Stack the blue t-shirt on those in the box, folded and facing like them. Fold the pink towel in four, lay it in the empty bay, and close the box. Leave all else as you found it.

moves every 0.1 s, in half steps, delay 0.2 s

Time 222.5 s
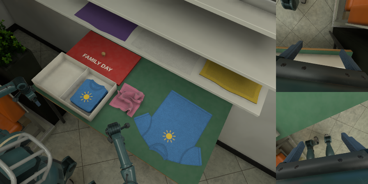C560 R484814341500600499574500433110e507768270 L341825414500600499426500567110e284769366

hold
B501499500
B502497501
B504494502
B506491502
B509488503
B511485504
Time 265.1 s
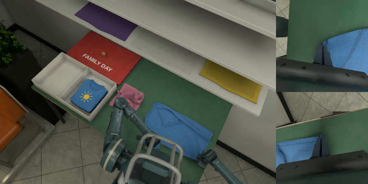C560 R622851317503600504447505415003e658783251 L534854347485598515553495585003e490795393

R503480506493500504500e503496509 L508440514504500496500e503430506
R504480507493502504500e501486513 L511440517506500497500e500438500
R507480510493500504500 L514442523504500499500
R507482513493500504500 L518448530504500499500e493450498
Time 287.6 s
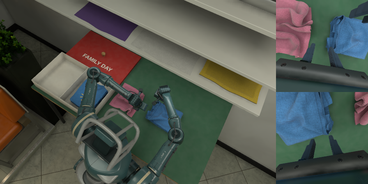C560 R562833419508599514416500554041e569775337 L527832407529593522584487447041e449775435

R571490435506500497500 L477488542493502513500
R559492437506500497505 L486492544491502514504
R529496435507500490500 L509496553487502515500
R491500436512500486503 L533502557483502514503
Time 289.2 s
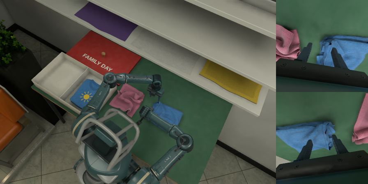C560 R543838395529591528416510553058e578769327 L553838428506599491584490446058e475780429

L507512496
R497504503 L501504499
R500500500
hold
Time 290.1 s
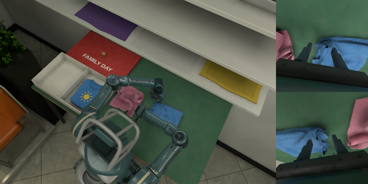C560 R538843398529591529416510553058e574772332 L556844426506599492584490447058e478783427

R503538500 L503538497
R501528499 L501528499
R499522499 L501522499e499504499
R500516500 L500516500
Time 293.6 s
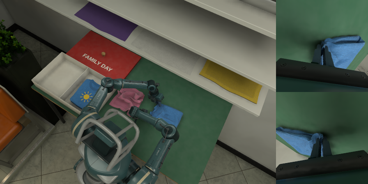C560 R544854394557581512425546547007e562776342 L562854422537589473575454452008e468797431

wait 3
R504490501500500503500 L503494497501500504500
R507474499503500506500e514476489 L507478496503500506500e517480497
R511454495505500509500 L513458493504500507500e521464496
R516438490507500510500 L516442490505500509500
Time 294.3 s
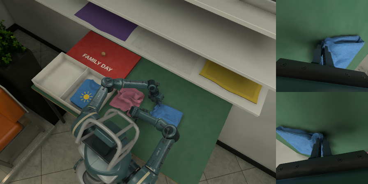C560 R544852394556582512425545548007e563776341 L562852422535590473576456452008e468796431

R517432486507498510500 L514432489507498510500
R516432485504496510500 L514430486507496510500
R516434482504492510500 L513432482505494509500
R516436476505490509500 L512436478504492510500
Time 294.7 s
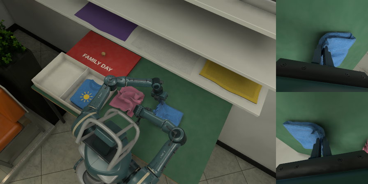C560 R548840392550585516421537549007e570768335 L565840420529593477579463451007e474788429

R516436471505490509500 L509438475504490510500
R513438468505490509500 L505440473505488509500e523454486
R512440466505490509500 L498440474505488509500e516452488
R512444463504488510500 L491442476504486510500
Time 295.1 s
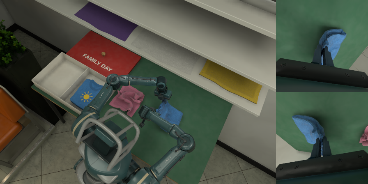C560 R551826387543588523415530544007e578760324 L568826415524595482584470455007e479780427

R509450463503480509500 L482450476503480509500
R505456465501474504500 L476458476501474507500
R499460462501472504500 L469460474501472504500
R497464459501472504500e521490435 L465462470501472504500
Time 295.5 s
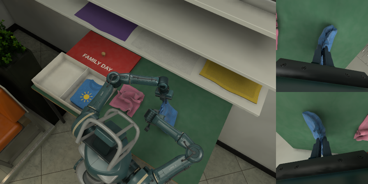C560 R553814379534589530409523534006e585755310 L565815409520597488591477466007e481771425

R494468459501470504500 L461466465500470506500
R491468459500470503500 L455468462500470506500e474464502
R488468459499470504500 L453468462500470506500
R485468459500470506500 L453468462499470504500
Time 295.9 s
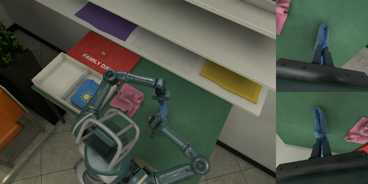C560 R552806370524590537403520514006e590753296 L557807402519598493597481486007e476765426

R484468463500470503500 L451468461500470503500
R481470466500470500500 L451468461500470503500
R478470468500472500500 L448468461499470501500
R478470468499472501500 L448470461499470501500e472468497
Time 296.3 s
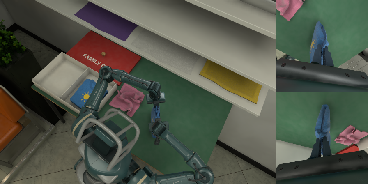C560 R549799362513590542402518492006e593754285 L547800394517598498598483507007e471758426

R478472468499472501500 L447472462499472501500e473466495
R478474468500472500500 L446472461500472500500e475468494
R477474470500472500500 L446472461500472500500e476470492
R477472470500472500500 L446472461499472501500e478468488
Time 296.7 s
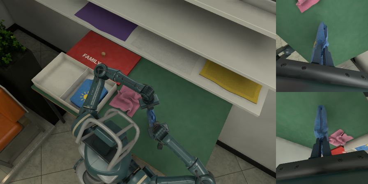C560 R544793355503590543406517472006e593755278 L536793386517598501595483528007e465751425

R476470473500472500500 L447470462499472501500
R476472476500472500500 L448470464499472501500
R475470480500470500500 L447470462500470500500
R475468480499470501500 L448468461500470500500
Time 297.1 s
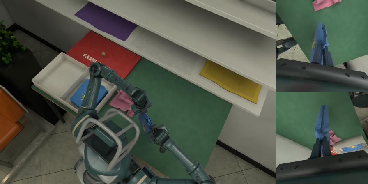C560 R539787349494590543414517453006e593755273 L524787377517598505587483547007e459745423

R476472484499474501500 L454470467499474501500
R480476488500478500500 L462476472499478501500e482470481
R485482493500484500500 L473482481499484501500
R489488494500490500500 L482488487500490500500
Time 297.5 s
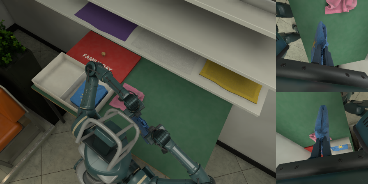C560 R534780345485590541425516436006e593755272 L514781370515599508576483563007e455738420

L492494494500494500500
R500498500500498500500
hold
L500500500
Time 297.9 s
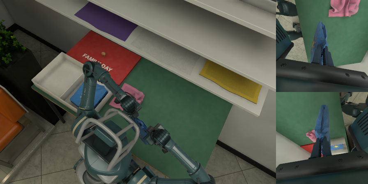C560 R532778344483590540429517432006e593754273 L510779367515599509571483568007e453734418

hold
hold
hold
hold
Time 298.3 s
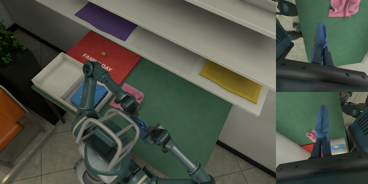C560 R532778344483590540429517432006e593754273 L510779367514599509571483568007e453734418

hold
hold
hold
hold
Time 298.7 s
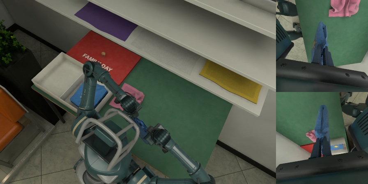C560 R532778344483590540429517432006e593754273 L510779367515599509571483568007e453734418

hold
hold
hold
hold
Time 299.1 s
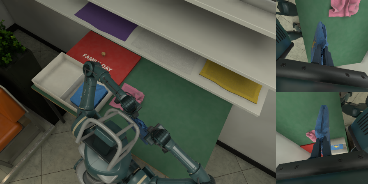C560 R532778344483590540429517432006e593754273 L510779367515599509571483568007e453734418

hold
hold
hold
B500501500
B499503501
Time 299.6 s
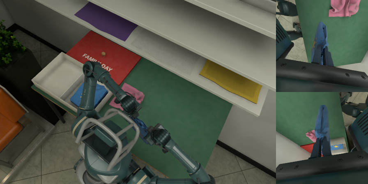C560 R532778344483590540429517432006e593754273 L510779367515599509571483568007e453734418

B499507503
B498510504
B497514505
B497517505
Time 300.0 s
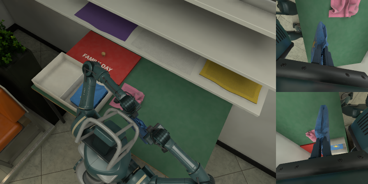C560 R531778345482590540429517431006e592754274 L509779368514599509571483569007e451734418

B496520506
B495522508
B495525509
B495528509
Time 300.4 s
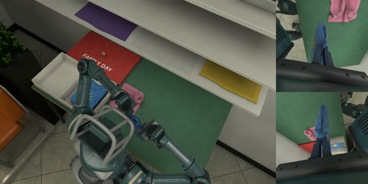C560 R525778350482590540430517430006e587754280 L502779373514599509570483570007e444734422

B494530510
B493532511
B493533512
B493536512
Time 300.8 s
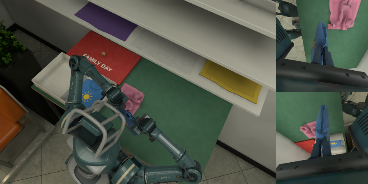C560 R514778358481590539432517428006e578754290 L491779380514599510568483572007e431734428

B493537513
B492538513
B492539513
B492539513
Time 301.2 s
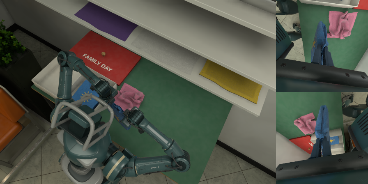C560 R499778368479590538435517426006e566754303 L475779390514599510565483574007e414734435

B492539514
B492540514
B492539513
B492538513
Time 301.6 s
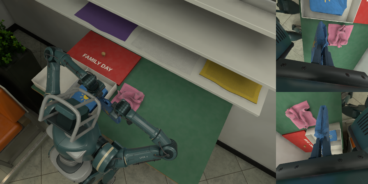C560 R482778379478590537438517423006e551754316 L458779399513599511562483577007e394734442

B492538513
B492537513
B493536512
B493534512
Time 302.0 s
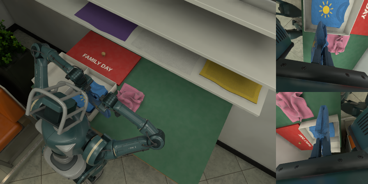C560 R465778389476590537441517421006e537754329 L440779408513599511559483579007e375734448

B494531511
B494529510
B494528509
B495525509
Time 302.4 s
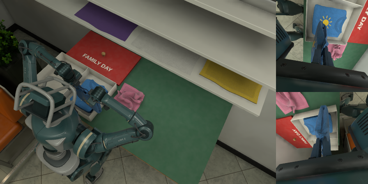C560 R450778397475590536444517419006e524754339 L424779415513599512556483581007e357734453

B496522508
B496519507
B497517505
B497514504
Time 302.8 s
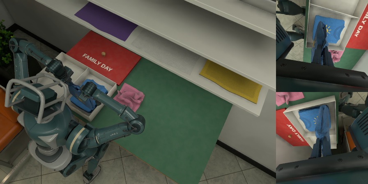C560 R438778403474590535446517417006e513754347 L411779420512599512554483583007e344734456

B498510504
B499507503
hold
hold
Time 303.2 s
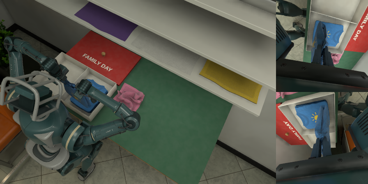C560 R431778406474590535447517417006e508754351 L405779423512599512553483583007e337734458

hold
hold
hold
hold
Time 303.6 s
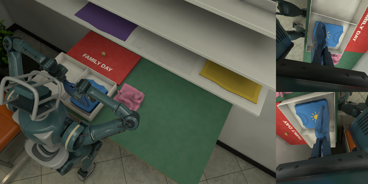C560 R431778406474590535448517416006e507754352 L404779423512599512553483583007e336734458

hold
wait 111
R497512497499500501500 L497512497499500501500
R496524496496500501500 L494524494496500501500
R494538494493498504500 L494538494493498504500
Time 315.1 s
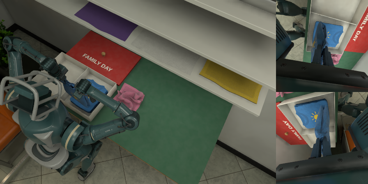C560 R431778406474590535448517416006e507754352 L404779423512599512553483583007e336734458

R494548494491498505500 L494548494491498505500
R496554496490500507500 L496554496490500507500
R497556500490500507500 L497556497490500507500
R500554503491498505500 L501554501491500505500e508522514
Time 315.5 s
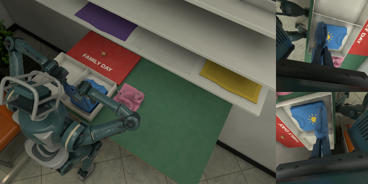C560 R430786405471591530448511416006e508758352 L403786422509599508553488584007e337737461

R505550509491498505500 L504550507491500505500e508522514
R514538520491500505500 L512538521490498507500e507526516
R521524536490500507500 L521524536489498505500
R525516543491500505500 L525516543490500504500
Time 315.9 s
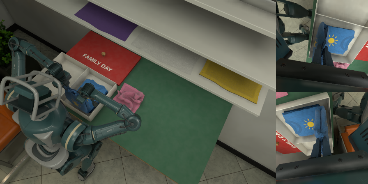C560 R430797405467591524448503415006e510765353 L403798422505600501553497585007e339743465

R526516544490500504500e498512518 L523516544493500504500
R523518541493500504500e498510516 L523520541493500504500
R522522540493500504500 L522524540493498504500
R521528539493498504500 L521526539494498506500
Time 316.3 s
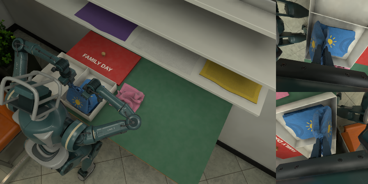C560 R435802414463591517448495415006e511769356 L408802431501600494553505585007e340749468

R523530539493498504500 L521528539493498507500
R522532537493498504500 L521532536493498504500
R519532534493500504500 L519534534493498504500
R516534534493500504500 L518534533493498504500
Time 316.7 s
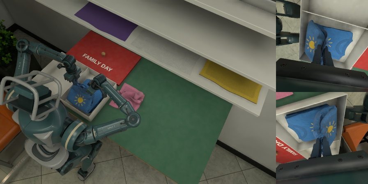C560 R439808422460591512449489415006e510773360 L412808439497599488552512585007e343754470

R519534534491498505500 L518534533493498504500
R519536534491498505500 L518536533491500505500e518522505
R516536531491498505500 L515536530490500507500e520520503
R515538530490498507500 L516538529490498504500
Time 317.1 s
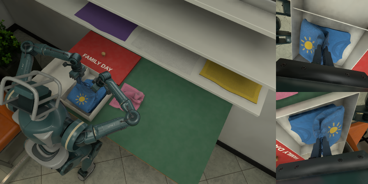C560 R443815430457590506450482415006e509778365 L416815447494598483550518585007e347760472

R515538530490500507500 L515540527490498504500
R514536526491500505500 L512536524491498505500
R512530521493498504500 L511528520494498506500
R507522516494498503500 L507522516496498504500
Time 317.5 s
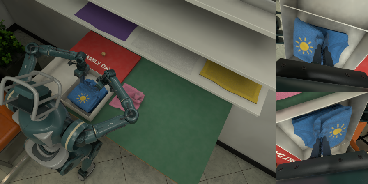C560 R447823437452588499452473417006e507783370 L420824453490596475549527583007e351766473

R504514510 L504516510496500501500
R501508504
hold
hold
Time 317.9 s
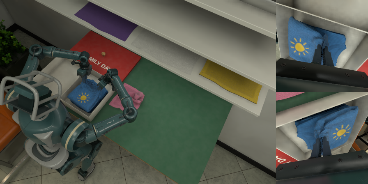C560 R448828440450587495453469417006e506785373 L421829456487595471548531582007e354770474

hold
hold
R501500501499500501500
hold
R500500500
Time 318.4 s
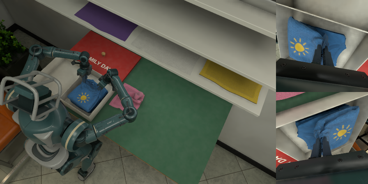C560 R449828440450587496453469417006e505785374 L421829456488595471548531582007e354770474

hold
hold
R501504504497500500500 L501506504497498503500
R504510510496500501500 L503510509496498504500
R505518514493500504500 L507518513493500504500
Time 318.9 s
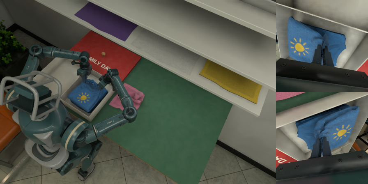C560 R449828441450587495453468417006e505786374 L421829457488595471548532582007e354770474

R510522516491498505500 L507522516491500505500
R508526517490498507500 L508526517491498505500
R508528517490498507500 L507528516491498505500
R507528516489498505500 L507528513489498505500
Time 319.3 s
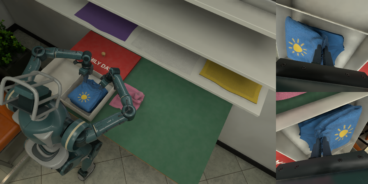C560 R450832444448585490455463419006e503787377 L423833459484593466546538581007e356773473

R507528513489500505500 L505528511487498507500
R504526510490500507500 L505526511490500507500e521516493
R503520509491500505500 L504522507491500505500
R503516506493500504500 L503516506494500503500
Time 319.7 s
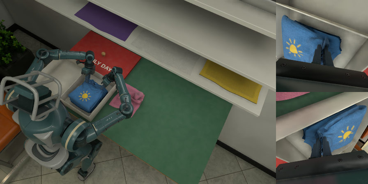C560 R452838447444581483457454422006e500791382 L424839462481589458543546578007e361779473

R501512504496500501500 L501512504496500501500
L500510503499500501500
hold
hold
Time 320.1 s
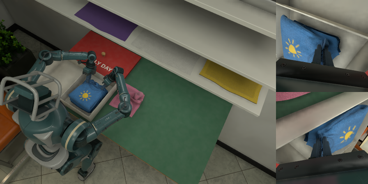C560 R452841448442579480459450424006e497793385 L425841463479586454542551575007e364781472

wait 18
R500502500500500500507 L500506503503500500506
R500500500506500497500 L500504503509500497500
R501498501511500492512 L499500501514500495511
R503492503517500489500e516478482 L500494503517500492500
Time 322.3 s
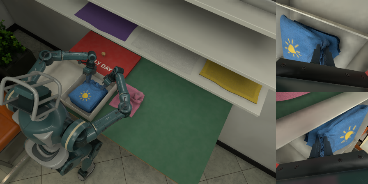C560 R452841448442579480459450424013e497794385 L425842463479586454542550576013e365781472

R504492504519500490503e514484483 L504492504517500489503
R508492511519500490500e512484486 L508492511519500488500
R512490519520500489500e509486489 L511488520520500489500
R514482523520500489500 L514482523520500489500
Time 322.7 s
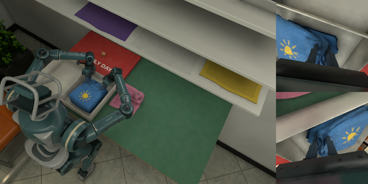C560 R453840449448585490456463419025e500791382 L425841464485593465545538581025e361778473

R514474523520500489500 L515474524520500489500
R511462520520500489500 L512462519519500488500
R508450514517500489507 L508450514517500489507
R504436507516500490500 L504438507516500490500e485456495
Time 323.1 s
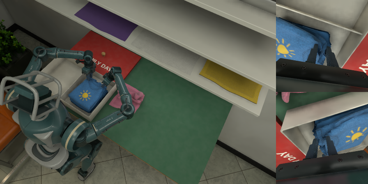C560 R455835454455589503453479414025e502787380 L428836469492598480547521585025e359773473

R503428503514502492508 L503428503516500493508e485452493
R501438499513500493500 L500438500513500493500e485458493
R499458499510500496500 L500460500509500495500e490476496
R500480500 L500480500
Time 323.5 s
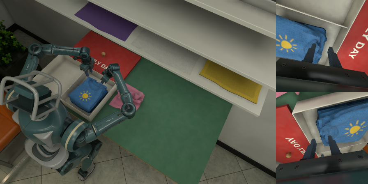C560 R456822455461591514452492413036e503781377 L429822470499600492548508587036e355765472

hold
L500500500500500500500
hold
hold
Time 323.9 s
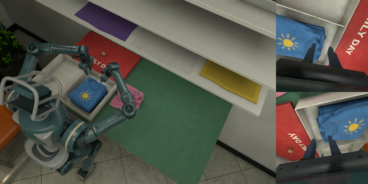C560 R456818455462591516452496413036e504778376 L429818470501600494548504587036e353761472

hold
B500498500
B500494500
B500490500
B500487500
B499483500
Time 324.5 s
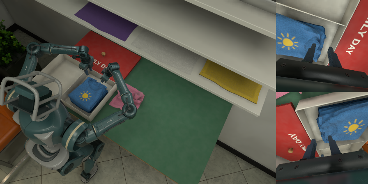C560 R458818454462591516452496413036e505778375 L430819470501600494548504587036e354762471

B499479500
B499476500
B499473500
B499470501
